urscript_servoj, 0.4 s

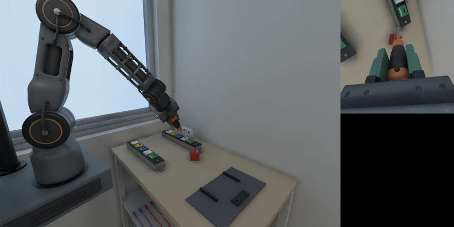R joints 25 8 129 69 23 21, 485 -121 225, 64 10 -76, 75 -33 58, 31. Torso joints 520. Base. Camera -28 -588 438, 70 66 -26, 68 -73 -2
servoj([0.4306, 0.1373, 2.2470, 1.2110, 0.3949, 0.3728])
rq_move(170)
set_torso([0.520])
set_base([0.000, 0.000, 0.0000])

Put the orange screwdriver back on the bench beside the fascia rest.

servoj([0.5019, 0.1430, 2.2793, 1.3708, 0.3227, 0.6185])
rq_move(255)
set_base([0.000, 0.000, -0.0001])
